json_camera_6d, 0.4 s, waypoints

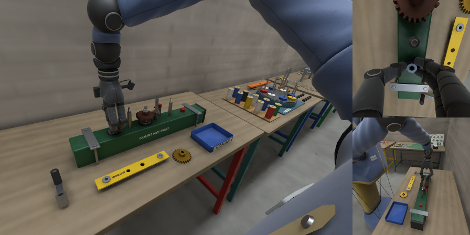R -229 28 613, -11 85 51, 61 46 -64, 17, tips 0 -22 176, 15 16 178, -15 19 178. Camera 472, 11 -85 -51
{"arm": {"position": [-0.229, 0.028, 0.613], "rotation": [0.781, -0.242, 0.576, 0.615, 0.462, -0.639], "gripper": 0.017, "thumb": [0.000, -0.022, 0.176], "index": [0.015, 0.016, 0.178], "middle": [-0.015, 0.019, 0.178]}}

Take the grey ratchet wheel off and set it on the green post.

{"arm": {"position": [-0.230, 0.029, 0.614], "rotation": [0.781, -0.242, 0.576, 0.615, 0.462, -0.639], "gripper": 0.029, "thumb": [0.000, -0.026, 0.176], "index": [0.015, 0.024, 0.178], "middle": [-0.015, 0.027, 0.178]}}
